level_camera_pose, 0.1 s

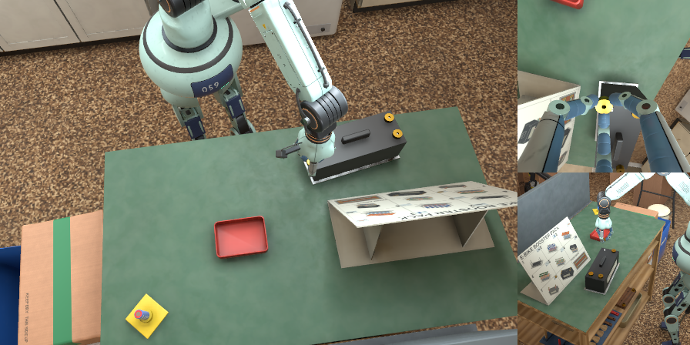R 109 943 433, 0 100 0, 13 0 99, 20, tips 0 -17 147, 17 8 147, -16 9 146. Base. Camera 1097, -3 92 39, 100 3 0
R527736358500600500513500599020t500500500i500500500m500500500 B500500500

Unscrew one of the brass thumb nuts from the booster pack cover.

R520737350500600500557500582005t500510496i487492493m511493494
